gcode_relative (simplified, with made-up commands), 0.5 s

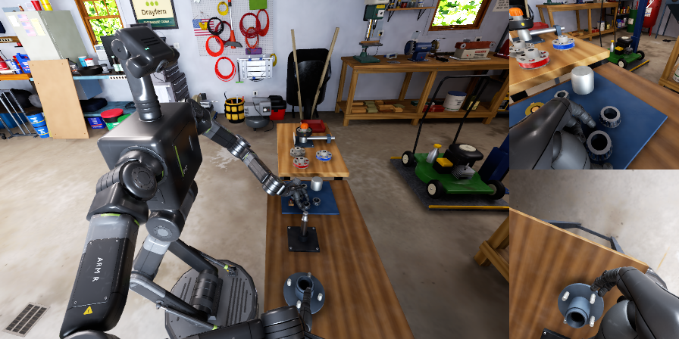R 435 -330 139, 31 86 -41, -5 -41 -91, 72, tips 15 3 125, 24 90 125, 6 90 125, -10 40 66, -22 39 60. L 497 188 14, 53 -21 -82, -37 -93 0, 37, tips 16 -11 125, 15 -83 125, 6 -43 74, -10 -40 66, -21 -39 60. Base. Camera 349 -615 776, -8 81 -57, 100 7 -4

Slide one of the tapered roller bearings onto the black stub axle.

T1 G91 G1 X0.0 Y0.0 Z0.0 A0.0 B0.0 C0.0 S72.2
T2 G91 G1 X0.4 Y0.0 Z-0.6 A0.0 B0.0 C0.0 S16.3
T2 M100 (thumb) 0.2 -5.3 0.1
T2 M100 (index) -0.4 7.4 0.1
